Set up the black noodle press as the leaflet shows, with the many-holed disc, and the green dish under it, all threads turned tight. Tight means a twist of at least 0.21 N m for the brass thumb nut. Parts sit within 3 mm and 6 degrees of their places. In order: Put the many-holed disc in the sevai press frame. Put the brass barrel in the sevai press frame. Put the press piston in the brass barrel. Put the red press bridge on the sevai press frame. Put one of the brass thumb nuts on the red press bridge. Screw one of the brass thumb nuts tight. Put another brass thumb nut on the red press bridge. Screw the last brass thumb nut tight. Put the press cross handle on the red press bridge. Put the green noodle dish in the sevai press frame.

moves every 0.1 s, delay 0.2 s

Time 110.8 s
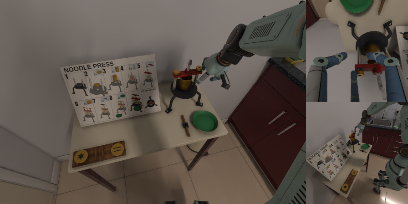C552 R557609373490590543406478524057t500464647i531518647m463509646e553515269

R488503510m502511502
R494504514m496510503
R500504515m491510504
R506503514m487508504
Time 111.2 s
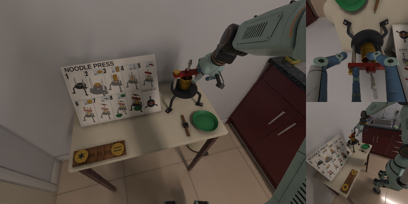C552 R552609374490590543405478524047t500464647i531518647m481511642e552515270

R510502510m487506504
R513501505m488501502
R514500500m492497501
R512499494m497494500
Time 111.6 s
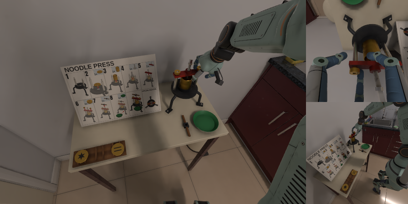C552 R554610379490590542405478523057t500464647i531518647m473527646e553517274

R508498490m501493500
R503498487m504491499
R499500486m507492499
R494500487m510494498
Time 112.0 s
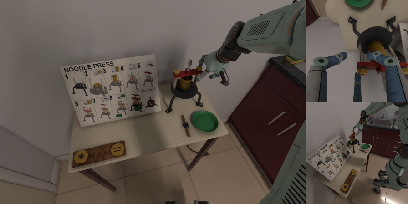C552 R558609377490590543405478523062t500464647i531518647m460524648e554517273

R489500490m510495498
R486500495m511500498
R484501500m509505499
R485501506m506509501
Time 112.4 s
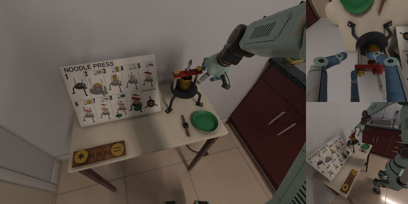C552 R557609373490590543406478524057t500464647i531518647m464510646e553515269

R489502511m502512502
R494503515m495510504
R499504516m490510504
R506504514m487508504
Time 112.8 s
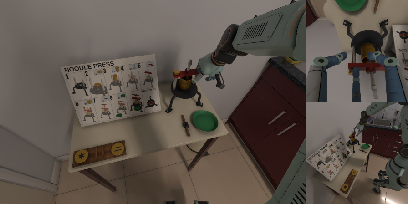C552 R552609374490590543405478524047t500464647i531518647m480512643e552515270

R510502510m487504503
R507501506m489498502
R503500502m493495501
Rm498497500
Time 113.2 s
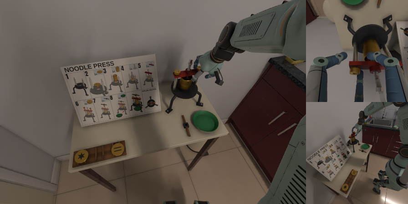C552 R554610379490590542405478523058t500464647i531518647m471527647e553518274

Rm500496499
R501500500m503495499
R505500499m504495499
R510500497m505496499
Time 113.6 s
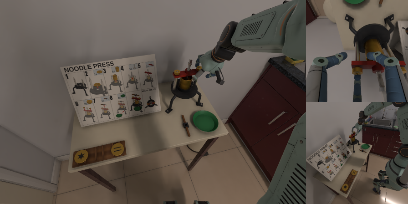C552 R554610380490590543405478523060t500464647i531518647m464522648e553518275

R511499493m506496499
R509498490m507495498
R504498487m509495498
R499500485m510497498
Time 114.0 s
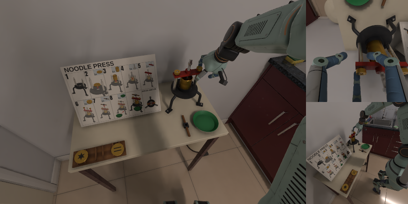C552 R558610378490590543405478524060t500464647i531518647m463520648e554517273

R493500488m508499498
R489500491
R486500496m503503500
R486500501m501505501
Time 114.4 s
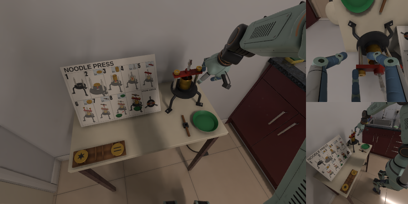C552 R558609373490590543405478524053t500464647i531518647m470512645e554515270

R487501507m499507502
R490502511m496510503
R495503514m492511503
R500503515m488508504
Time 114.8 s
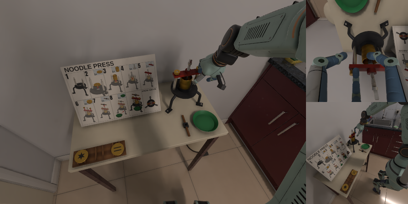C552 R553609373490590543405478524048t500464647i531518647m478511643e552515269

R506502514m488507503
R510501510m490500502
R513500505m494497500
R514499501m497495500
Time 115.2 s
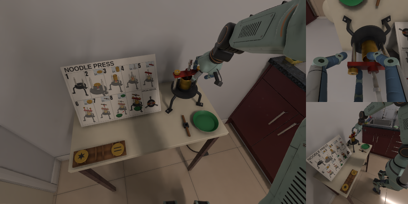C552 R553610378490590542405478523058t500464647i531518647m470525647e553517273

R513499495m500495499
R509499489m502496499
R504499486m503496499
R499499485m505497499
